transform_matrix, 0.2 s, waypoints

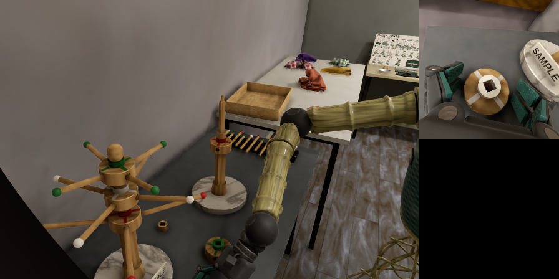R 566 489 30, 30 68 -67, 92 -40 0, 103. Camera 330 903 756, 44 -76 -47, -86 -51 2
matrix: 0.266 0.918 0.295 0.566 0.611 -0.397 0.685 0.489 0.745 -0.001 -0.667 0.030; gripper: 0.103

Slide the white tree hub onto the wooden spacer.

matrix: 0.271 0.914 0.301 0.566 0.609 -0.405 0.682 0.489 0.745 -0.002 -0.667 0.030; gripper: 0.063
